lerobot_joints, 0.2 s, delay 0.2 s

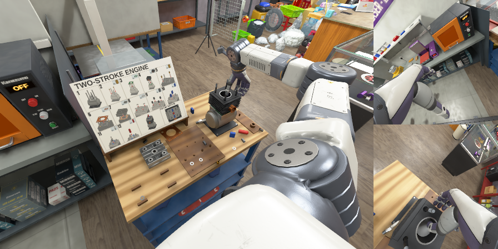R joints 51 82 -55 71 69 -84 87, 439 -683 190, 3 34 -94, -14 -93 -34, 47, tips 15 16 124, 21 78 125, 4 78 125, -12 78 122, -28 80 109. L joints -7 88 55 110 93 -100 19, 394 467 515, 0 0 -100, -100 0 0, 96, tips 15 12 123, 21 -106 124, 4 -106 125, -13 -107 122, -28 -104 102. Torso joints 775. Base. Head -44 47. Camera 107 -56 686, 49 -48 -73, -70 -72 0
{"right_j1.pos": 50.6, "right_j2.pos": 81.9, "right_j3.pos": -55.3, "right_j4.pos": 70.7, "right_j5.pos": 69.2, "right_j6.pos": -84.0, "right_j7.pos": 86.8, "right_grip.pos": 49, "right_thumb_x.pos": 14.9, "right_thumb_y.pos": 15.6, "right_thumb_z.pos": 124.0, "right_index_x.pos": 21.0, "right_index_y.pos": 77.6, "right_index_z.pos": 125.2, "right_middle_x.pos": 4.2, "right_middle_y.pos": 77.7, "right_middle_z.pos": 124.9, "right_ring_x.pos": -12.4, "right_ring_y.pos": 77.9, "right_ring_z.pos": 121.9, "right_little_x.pos": -27.9, "right_little_y.pos": 79.9, "right_little_z.pos": 109.0, "left_j1.pos": -7.0, "left_j2.pos": 88.4, "left_j3.pos": 54.6, "left_j4.pos": 109.9, "left_j5.pos": 92.6, "left_j6.pos": -100.4, "left_j7.pos": 18.9, "left_grip.pos": 100, "left_thumb_x.pos": 15.0, "left_thumb_y.pos": 12.0, "left_thumb_z.pos": 123.1, "left_index_x.pos": 21.1, "left_index_y.pos": -105.6, "left_index_z.pos": 124.2, "left_middle_x.pos": 4.0, "left_middle_y.pos": -106.2, "left_middle_z.pos": 125.3, "left_ring_x.pos": -12.6, "left_ring_y.pos": -106.9, "left_ring_z.pos": 121.5, "left_little_x.pos": -28.2, "left_little_y.pos": -104.4, "left_little_z.pos": 102.2, "t1.pos": 774.7, "forward.pos": 0.0, "left.pos": 0.0, "turn_left.pos": 0.0, "pan.pos": -44.1, "tilt.pos": 46.9}

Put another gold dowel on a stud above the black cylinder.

{"right_j1.pos": 51.6, "right_j2.pos": 82.4, "right_j3.pos": -54.6, "right_j4.pos": 71.9, "right_j5.pos": 68.5, "right_j6.pos": -86.4, "right_j7.pos": 87.5, "right_grip.pos": 48, "right_thumb_x.pos": 14.9, "right_thumb_y.pos": 16.2, "right_thumb_z.pos": 123.8, "right_index_x.pos": 20.9, "right_index_y.pos": 77.5, "right_index_z.pos": 125.2, "right_middle_x.pos": 3.8, "right_middle_y.pos": 77.8, "right_middle_z.pos": 124.8, "right_ring_x.pos": -12.4, "right_ring_y.pos": 77.7, "right_ring_z.pos": 121.9, "right_little_x.pos": -27.8, "right_little_y.pos": 80.6, "right_little_z.pos": 109.7, "left_j1.pos": -7.0, "left_j2.pos": 88.4, "left_j3.pos": 54.7, "left_j4.pos": 109.9, "left_j5.pos": 92.6, "left_j6.pos": -100.4, "left_j7.pos": 18.9, "left_grip.pos": 100, "left_thumb_x.pos": 15.0, "left_thumb_y.pos": 12.0, "left_thumb_z.pos": 123.1, "left_index_x.pos": 21.1, "left_index_y.pos": -105.6, "left_index_z.pos": 124.2, "left_middle_x.pos": 4.0, "left_middle_y.pos": -106.2, "left_middle_z.pos": 125.3, "left_ring_x.pos": -12.6, "left_ring_y.pos": -106.9, "left_ring_z.pos": 121.5, "left_little_x.pos": -28.2, "left_little_y.pos": -104.4, "left_little_z.pos": 102.2, "t1.pos": 774.7, "forward.pos": 0.0, "left.pos": 0.0, "turn_left.pos": 0.0, "pan.pos": -44.1, "tilt.pos": 46.9}
